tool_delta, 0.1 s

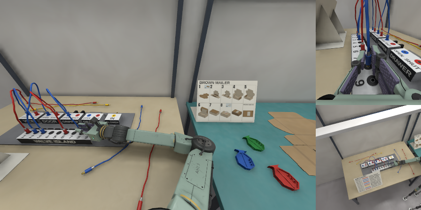R -404 429 401, -96 13 25, 25 0 97, 14. Base. Camera 515, 0 57 82, 100 0 0

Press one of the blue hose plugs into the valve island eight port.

R496500502500499500486 B500500500
